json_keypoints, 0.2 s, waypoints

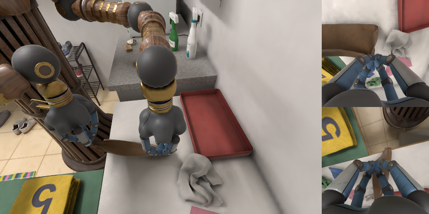R 478 -282 975, 0 -5 -100, 59 81 -4, 0, tips 0 -10 178, 11 2 179, -2 6 179, -12 -3 177. L 748 -236 976, 6 -11 -99, 59 80 -5, 5, tips 0 9 180, 7 -3 180, 1 -15 177, -7 -3 180. Base. Camera 834 -445 1419, -26 62 -74, 94 33 -5
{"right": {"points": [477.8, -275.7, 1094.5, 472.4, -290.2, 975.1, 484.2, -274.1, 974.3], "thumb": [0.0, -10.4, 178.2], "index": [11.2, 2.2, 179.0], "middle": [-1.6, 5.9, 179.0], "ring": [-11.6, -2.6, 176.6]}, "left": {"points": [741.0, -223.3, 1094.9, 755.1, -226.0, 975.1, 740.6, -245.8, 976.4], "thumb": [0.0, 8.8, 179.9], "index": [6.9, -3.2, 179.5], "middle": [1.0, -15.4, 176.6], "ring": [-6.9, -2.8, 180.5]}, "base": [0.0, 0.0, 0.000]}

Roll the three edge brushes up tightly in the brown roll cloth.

{"right": {"points": [479.8, -289.1, 1091.2, 475.2, -304.9, 971.9, 487.0, -288.7, 971.0], "thumb": [0.0, 9.4, 165.0], "index": [-19.2, -0.2, 156.9], "middle": [0.1, -23.4, 156.7], "ring": [13.9, 0.2, 158.7]}, "left": {"points": [741.7, -236.0, 1090.2, 757.1, -242.9, 971.0, 745.3, -259.0, 972.1], "thumb": [0.0, -14.3, 163.9], "index": [-23.9, 0.4, 156.5], "middle": [-0.4, 9.1, 160.1], "ring": [24.9, -0.3, 157.1]}, "base": [0.0, 0.0, -0.001]}
